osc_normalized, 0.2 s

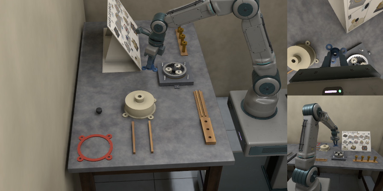R 552 -144 114, 16 -8 -98, -45 -89 0, 24. Base. Camera 657 1277 1161, -4 -75 -66, -100 5 0

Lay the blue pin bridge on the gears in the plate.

[-0.282, -0.113, 0.024, 0.008, -0.004, -0.134, 1.00, 0.000, 0.000, 0.000]
